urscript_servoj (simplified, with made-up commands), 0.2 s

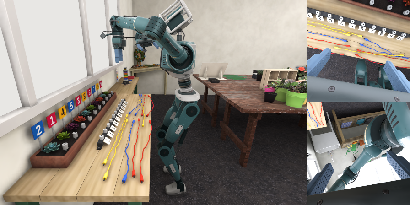R joints 134 35 -111 122 13 39 -74, 245 65 454, -41 83 -37, -91 -39 13, 110. L joints 132 50 -111 100 118 -98 47, 429 249 386, 0 0 -100, 0 -100 0, 110. Torso joints 428. Base. Camera 235 1273 466, -2 -94 -33, -100 2 1
right: servoj([2.3369, 0.6137, -1.9377, 2.1286, 0.2334, 0.6860, -1.2857])
right: rq_move(0)
left: servoj([2.3044, 0.8657, -1.9297, 1.7369, 2.0602, -1.7137, 0.8228])
left: rq_move(0)
set_torso([0.428])
set_base([0.000, 0.000, 0.0000])

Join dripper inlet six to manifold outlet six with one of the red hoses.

right: servoj([2.3153, 0.6041, -1.9982, 2.1767, 0.4981, 0.4097, -1.1489])
left: servoj([2.3030, 0.8661, -1.9304, 1.7381, 2.0589, -1.7116, 0.8228])
set_torso([0.429])
set_base([0.000, 0.000, 0.0001])
